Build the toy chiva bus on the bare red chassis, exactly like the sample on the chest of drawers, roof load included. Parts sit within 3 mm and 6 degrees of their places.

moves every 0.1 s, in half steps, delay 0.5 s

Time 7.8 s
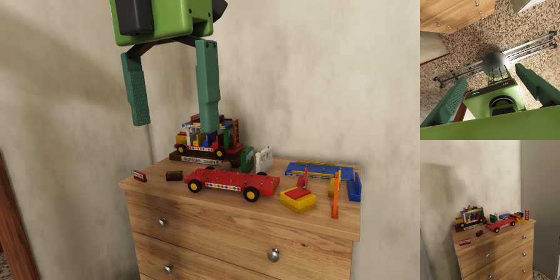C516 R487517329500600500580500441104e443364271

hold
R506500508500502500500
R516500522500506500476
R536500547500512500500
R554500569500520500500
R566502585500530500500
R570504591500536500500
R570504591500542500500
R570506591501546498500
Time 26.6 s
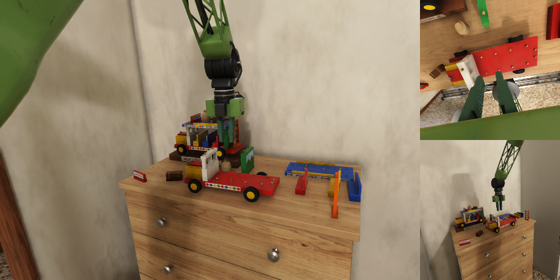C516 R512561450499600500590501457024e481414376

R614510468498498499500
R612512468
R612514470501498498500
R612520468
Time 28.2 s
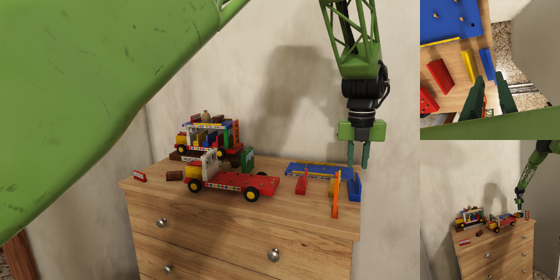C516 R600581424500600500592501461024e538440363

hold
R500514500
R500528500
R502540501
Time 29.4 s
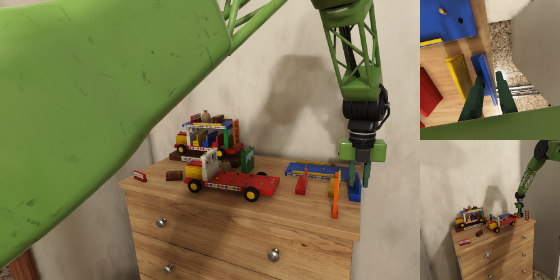C516 R601595424500600500592500461024e543449367

R500498500
R500484500
R498464499
R496432501
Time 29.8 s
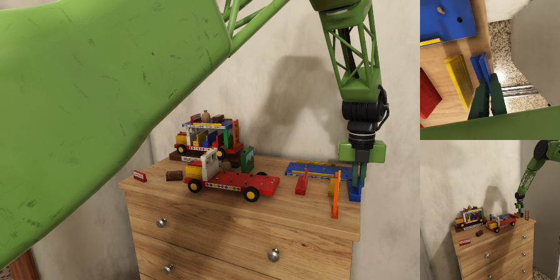C516 R601595424500600500592500461006e543450367

R491410503
R467408506
R440422513
R414448522500502500500
R396476526
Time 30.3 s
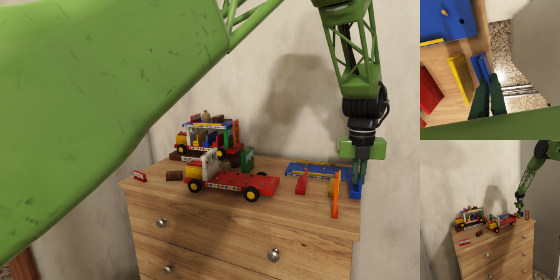C516 R601592424500600500592500461006e542447366

R387494526500502500500
R387500526
R387502526499502502500
R387504528499504502500
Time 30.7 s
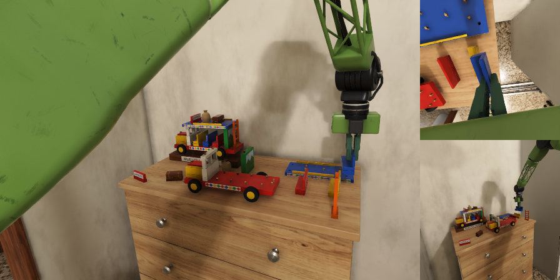C516 R594573426500600500592499461006e533434363

R387506528
R387506526
R390510525499502502500
R390516525
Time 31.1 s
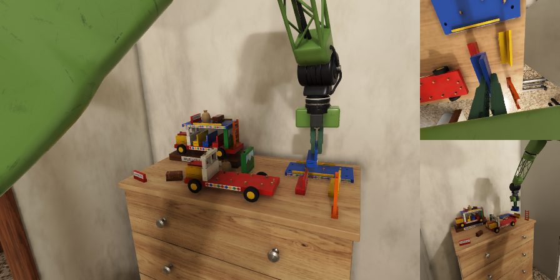C516 R570570432501600500591499460006e518426367

R398522525500502500500
R410524520
R430528516
R450532512
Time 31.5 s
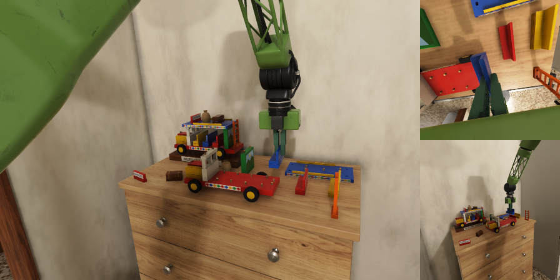C516 R545571438501600500591499458006e504422372

R473528506
R489518503502502501500
R498508499
hold
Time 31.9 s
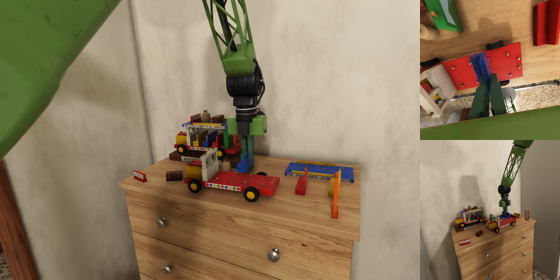C516 R522576443501600500590499457006e492421379

hold
R500500500
hold
R502504501499500502500
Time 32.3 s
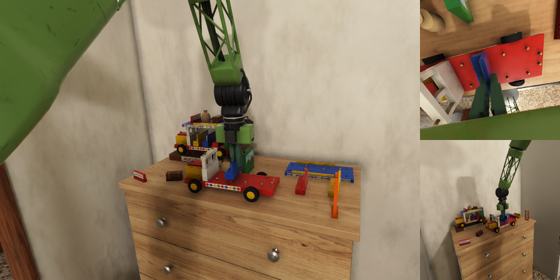C516 R515581445501600500590499456006e488424383

R502508501
R502510501
R500508500
R500508500
R500510500
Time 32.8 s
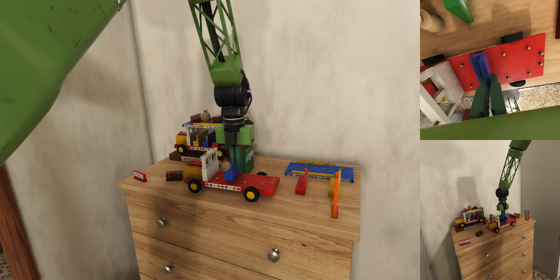C516 R515582445500600500590500456006e489424383

R500510500
R500508500
R500510500
R500514500
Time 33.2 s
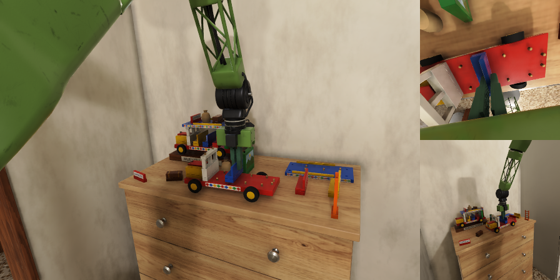C516 R515584445500600500590500456006e489426384

R500500500
hold
hold
hold
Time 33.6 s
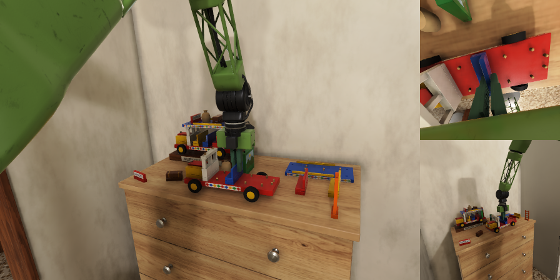C516 R515585445500600500590500456006e490427385

hold
hold
R500500500500500500510
hold
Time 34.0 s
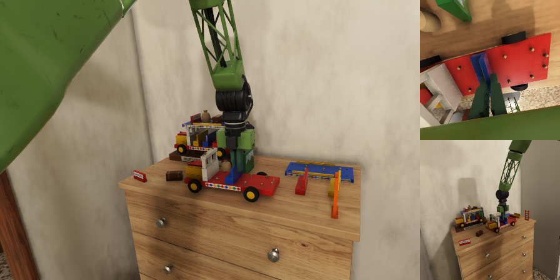C516 R515585445500600500590500456006e490427385

hold
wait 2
R500486500
R500468500
R500452500
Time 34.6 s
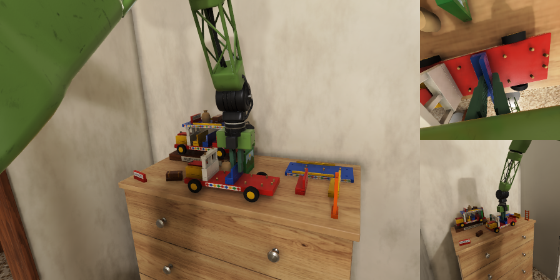C516 R515585445500600500590500456016e490427385

R506448500498500499508
R533456495
R564468488
R593486483
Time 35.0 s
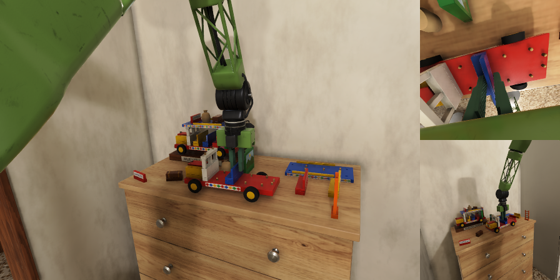C516 R515583445500600500590500456016e489426384

R609496479500502500500
R615500479
R615504479500502500500
R615506481
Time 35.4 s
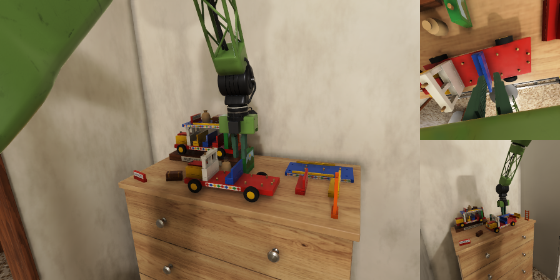C516 R520573444500600499590500456016e489420379

R615508481501502498500
R613512478501504498500
R611518478
R605524480
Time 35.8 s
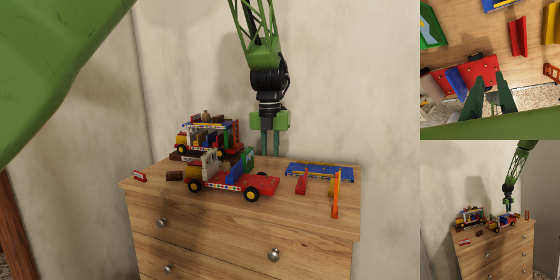C516 R544572440500600499589500455024e502422374

R593530485500502500500
R569534488
R547538491
R526532496
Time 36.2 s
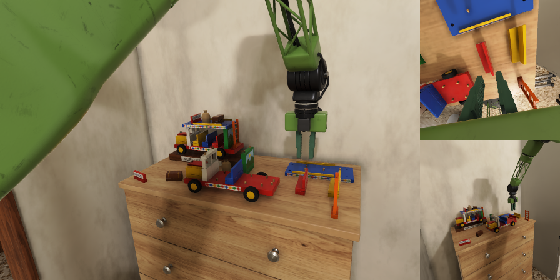C516 R569574435500600499588500453024e517429370

R511524497501500498500
R502512499
hold
hold
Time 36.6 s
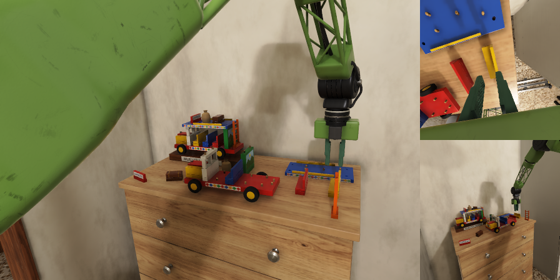C516 R587581431499600499588500452024e531438369

R500512500
R500526500
R502538501
R502540501500502500500
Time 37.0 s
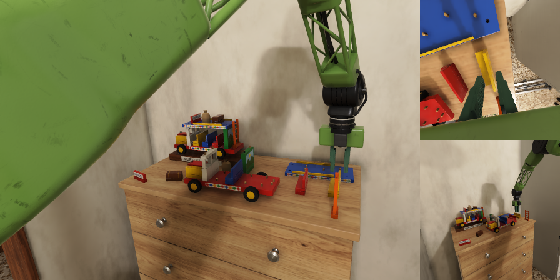C516 R590585431500600500588500452024e534442369

R500532500
R500522500502500501476
hold
R500502500501500498500
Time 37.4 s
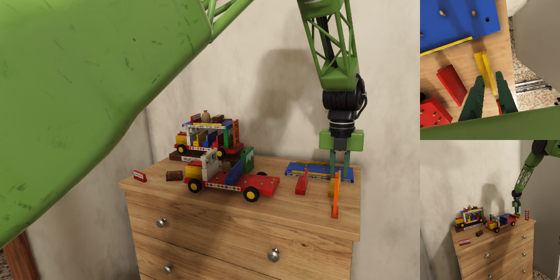C516 R590589431500600499588500452024e535444370

hold
hold
hold
R500496500
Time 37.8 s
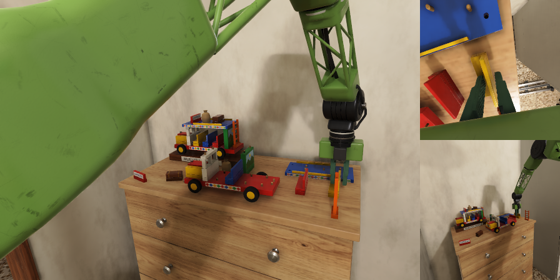C516 R590595431500600500588500452016e537448372

R498482499
R494464500
R477440506
R457424510
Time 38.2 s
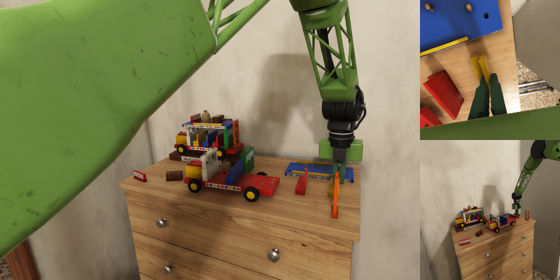C516 R590595431500600500588500452006e536448372

R433424515
R413436519499498502500
R401450524
R395460522499498502500
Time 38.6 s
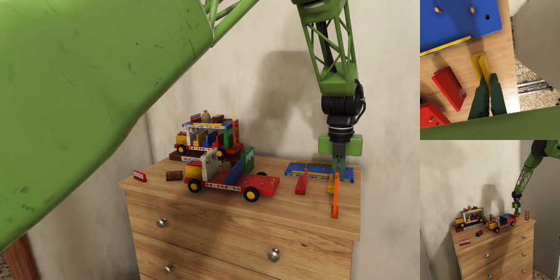C516 R589590431501600500588500452006e535445371

R392470523500498500500
R390480525500498500500
R387486526
R388488524499498502500
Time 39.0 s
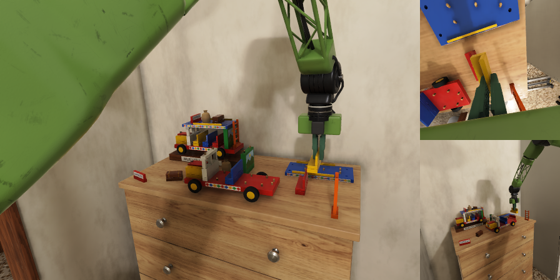C516 R573575435500600500588500452006e523432369

R388492524
R388496524500498500500
R387502526500498500500
R392506525499498502500
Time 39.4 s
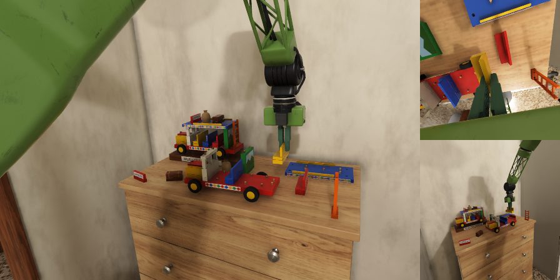C516 R549569440501600500589499454006e508423372

R408524520499498502500
R428542516
R457552510
R484552504
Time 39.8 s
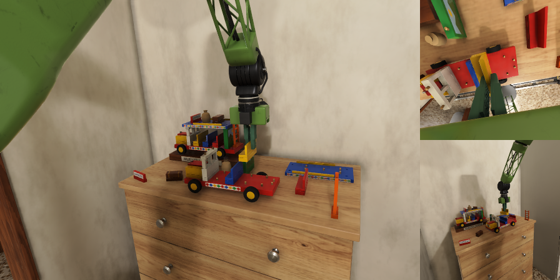C516 R524567446501600500589499455006e492418375

R498540499
R500524500
R500510500
hold
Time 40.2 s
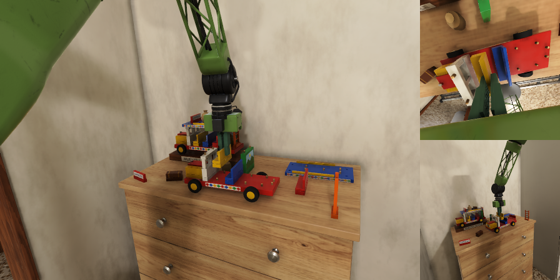C516 R505574450500600500590500456006e481420382

hold
hold
hold
R500502500
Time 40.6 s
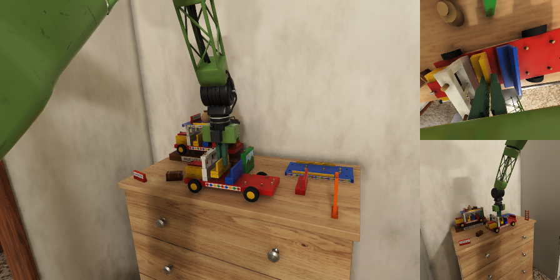C516 R504581450500600500590500456006e481425386

R500506500
R500508500
R500510500
R500510500
R500510500
R500508500
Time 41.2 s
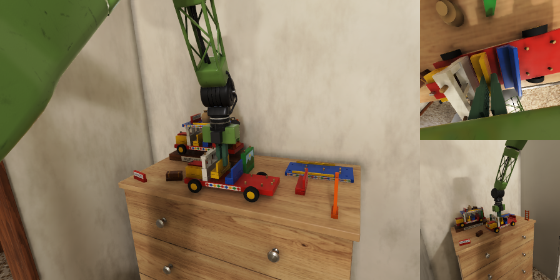C516 R505582451500600500590500456006e482425386

R500508500
R502510501
R500500500
hold
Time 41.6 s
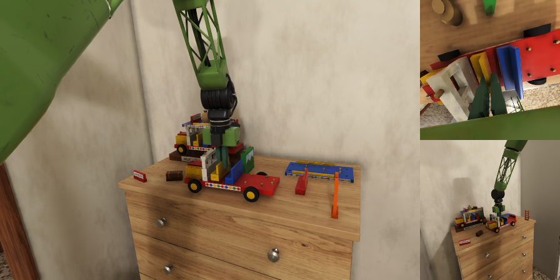C516 R505584450500600500590500456006e482426388

R500500500
hold
hold
hold
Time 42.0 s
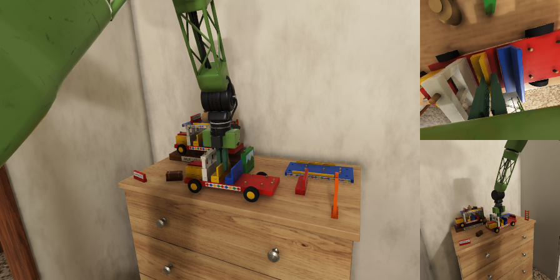C516 R505585450500600500590500456006e482427388

R500500500500500500510
hold
hold
hold
R500498500
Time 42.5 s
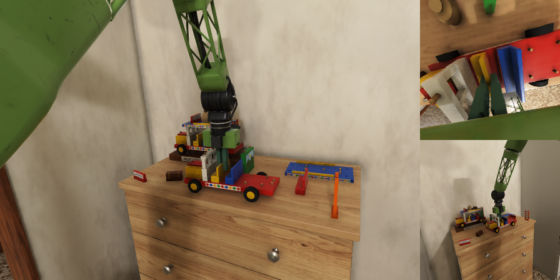C516 R505585450500600500590500456006e482427388

R500486500
R502468501
R502452499
R507446498500498500508
R535454494
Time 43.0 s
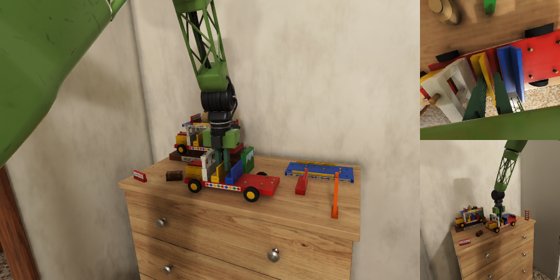C516 R505585450500600500590500456016e482427388

R569468488
R597488484
R610498482
R617504481
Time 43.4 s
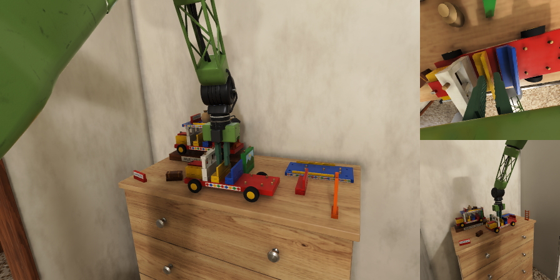C516 R505579450500600500590500456016e481423385

R617508480
R617512480
R615516481
R606524480
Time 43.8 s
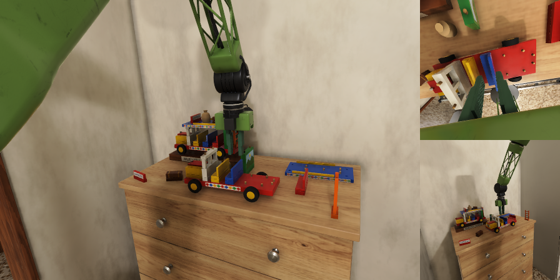C516 R518572448500600500590500456024e488420379

R593530483
R571536488
R549540492
R526534496
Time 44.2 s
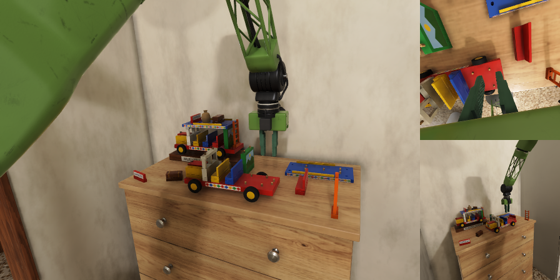C516 R544573444500600500590500456024e504425376

R511524497
R502512501
hold
hold
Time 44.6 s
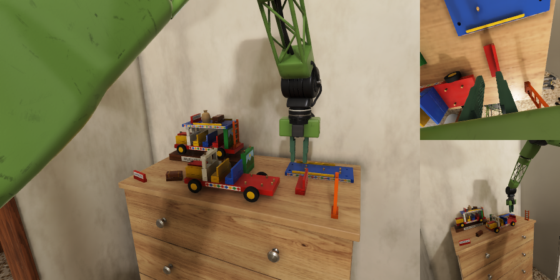C516 R564580440499600500590500456024e518433374

hold
R500514500
R500528500
R500538500
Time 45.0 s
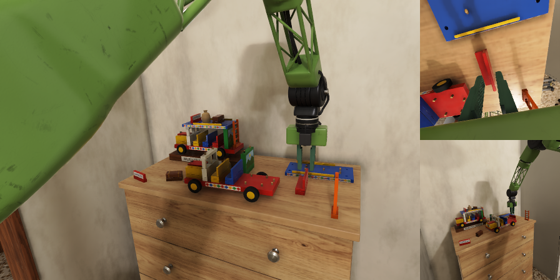C516 R568585439500600500590500456024e521437376

R500538500
R500530500
R500520500
R501510498
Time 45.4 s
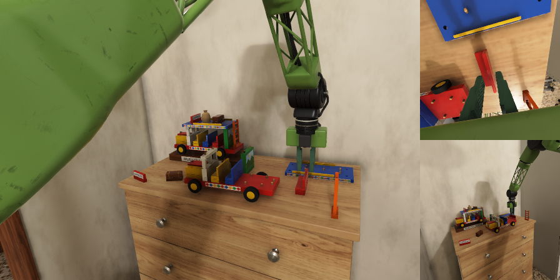C516 R568587439500600500590500456024e521438376

hold
R500500500
R499500502500498500476
hold
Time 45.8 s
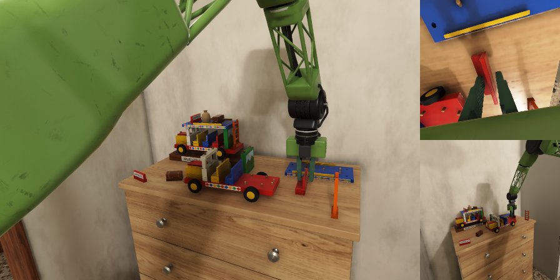C516 R568594439500600500590500456024e523443379

R500500500
hold
hold
hold
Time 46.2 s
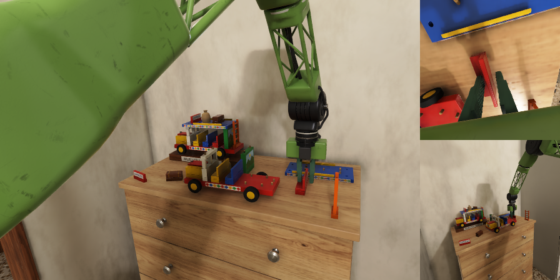C516 R568595439500600500590500457024e524443379

hold
hold
R498480499
R492458500
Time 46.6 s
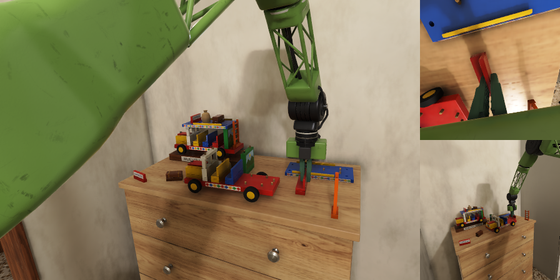C516 R568595439500600500590500457006e524444379

R469430499500502500500
R443420501
R411434502
R389462501
R384486504498502501500
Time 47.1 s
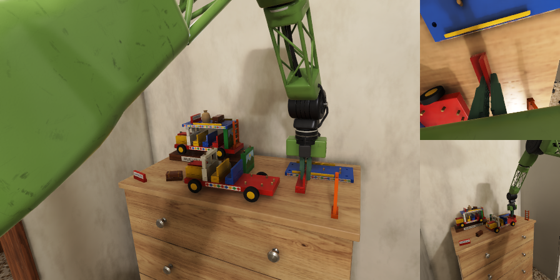C516 R568592439500600500590500457006e523442378

R389500501
R408510501
R430516502
R458518500
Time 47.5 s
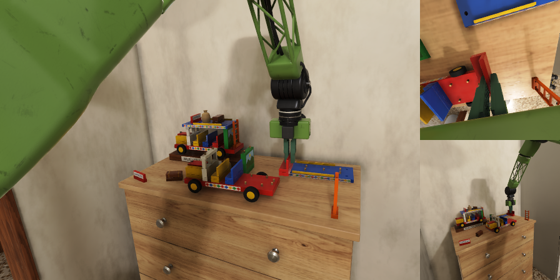C516 R553578439500600501590500456006e513430375

R479516500
R494510500
hold
hold
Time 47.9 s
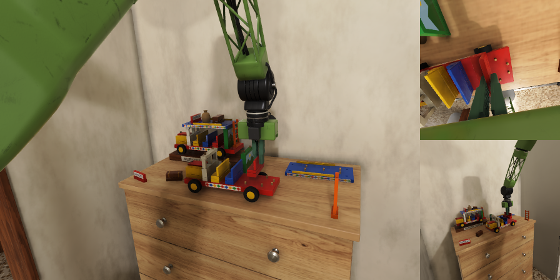C516 R530578440500600500590500456006e499423377

hold
R500502500
R500506500502500501500
R498508499
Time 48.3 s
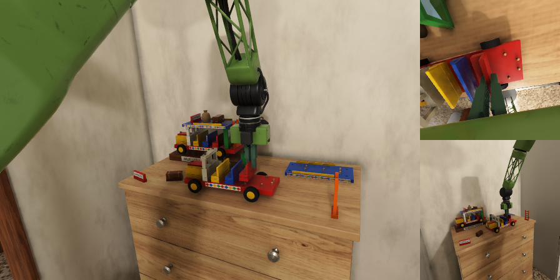C516 R526581440500600499590500456006e496424380

R501508498
R500510500
R500510500
R500510500
R500508500
R500510500
